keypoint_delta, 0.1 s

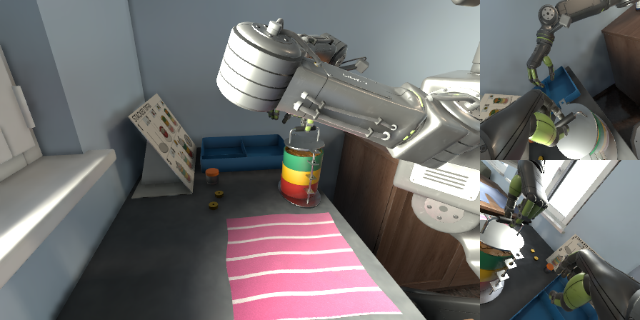R 146 217 852, -34 91 -24, -74 -42 -52, 34, tips 15 22 125, 21 72 125, 4 72 125, -12 72 122, -28 74 109. L 190 197 673, 0 100 -1, 15 -1 -99, 3, tips 16 -33 124, 17 -58 126, 6 -45 62, -10 -43 56, -22 -42 51. Base. Camera 420, 0 41 91, 100 1 0

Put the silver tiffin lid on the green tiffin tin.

R500500500t500500500i500499500m500499500r500500500l500500500 L499501500500500504502500496t501488497i501511496m500500500r500500500l500500500 B500500500
